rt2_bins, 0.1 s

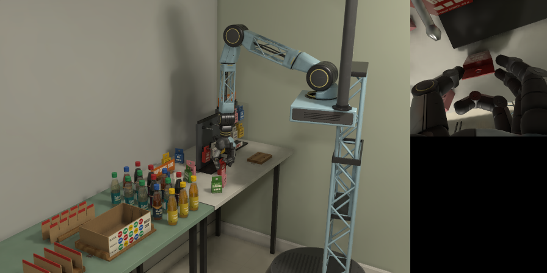R 580 -41 862, 3 1 -100, -56 -83 -2, 61, tips 0 -41 175, 30 43 178, 0 44 178, -30 -25 119. Base. Camera -190 2467 1901, 32 -90 -31, -94 -33 0

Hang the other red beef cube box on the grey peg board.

0 128 128 128 128 125 127 152 128 128 128 128 128 128 128 128 128 128 128 128 128 128 128
